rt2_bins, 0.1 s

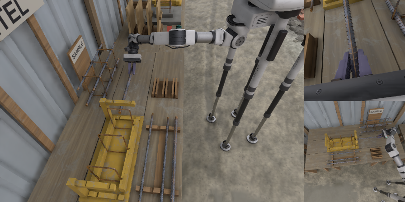R 866 -85 64, 26 73 -63, 95 -33 1, 16. Base. Camera 881 903 873, -9 -66 -75, -98 21 -7

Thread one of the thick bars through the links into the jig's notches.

0 128 128 128 128 128 128 254 128 128 128
